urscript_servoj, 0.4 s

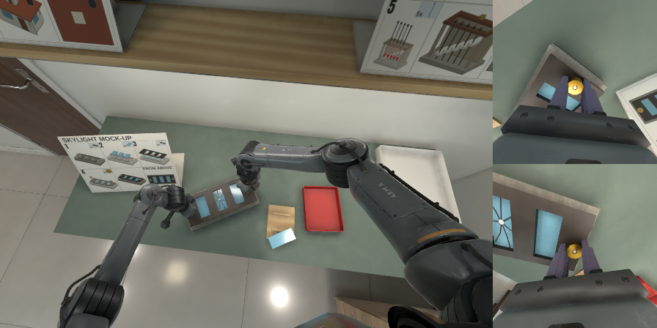R joints 57 16 -101 59 -56 -17 -77, 467 -128 80, -1 0 -100, 47 -88 0, 27. L joints 33 17 -51 59 -63 -50 37, 463 142 80, 0 0 -100, 89 46 0, 27. Torso joints 669. Base. Camera 215 -21 978, 37 -14 -92, -36 -93 0
servoj([0.9931, 0.2791, -1.7641, 1.0291, -0.9829, -0.2924, -1.3487]) # right
rq_move(182) # right
servoj([0.5721, 0.2934, -0.8952, 1.0310, -1.1023, -0.8744, 0.6471]) # left
rq_move(182) # left
set_torso([0.669])
set_base([0.000, 0.000, 0.0000])

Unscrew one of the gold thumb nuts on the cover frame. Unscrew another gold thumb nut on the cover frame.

servoj([1.1121, 0.2367, -2.0273, 1.0640, -0.8769, -0.1373, -2.0713]) # right
rq_move(206) # right
servoj([0.4350, 0.2252, -0.6122, 1.0577, -1.0415, -1.0833, 1.2923]) # left
rq_move(206) # left
